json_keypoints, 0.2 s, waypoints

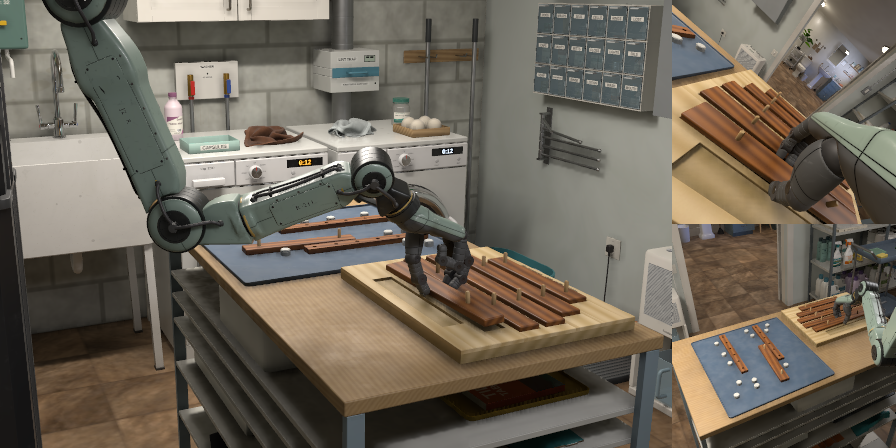R 656 -146 48, 8 -5 -100, 99 12 8, 35, tips 19 29 149, 30 83 150, 8 83 150, -13 52 68. Base. Camera 27 -1492 568, 30 92 -27, 95 -31 0
{"arm": {"points": [646.3, -139.8, 167.9, 629.0, -148.8, 46.4, 683.2, -142.4, 50.5], "thumb": [19.4, 29.0, 148.7], "index": [30.3, 82.8, 149.8], "middle": [8.0, 82.8, 149.9], "ring": [-13.5, 52.2, 67.6]}, "base": [0.0, 0.0, 0.000]}

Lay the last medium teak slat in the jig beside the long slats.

{"arm": {"points": [646.3, -139.2, 167.9, 629.1, -148.2, 46.4, 683.1, -141.7, 50.5], "thumb": [19.3, 27.9, 148.7], "index": [30.0, 83.3, 149.7], "middle": [8.0, 83.2, 150.4], "ring": [-13.5, 52.3, 67.6]}}
